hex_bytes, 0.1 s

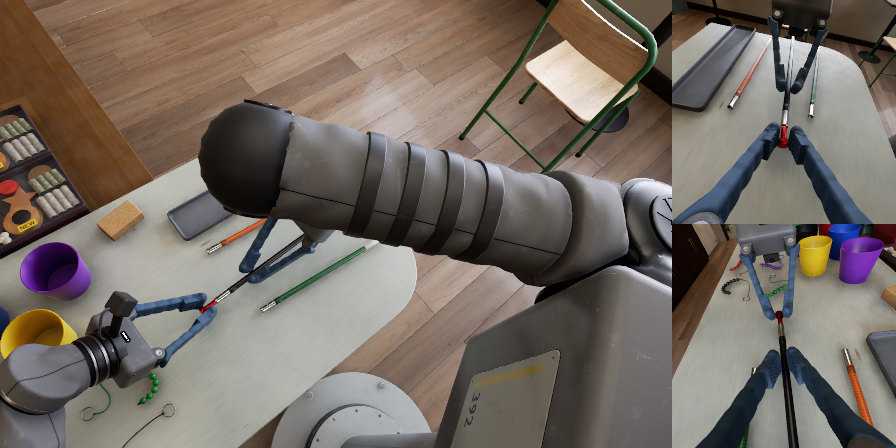R -49 708 258, -62 56 -55, -67 0 75, 8. L -124 710 190, 62 56 55, 66 -1 -75, 12. Camera 763, 12 89 45, 99 -13 0

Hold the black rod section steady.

800800800800800800F728127FC817800800800FFF
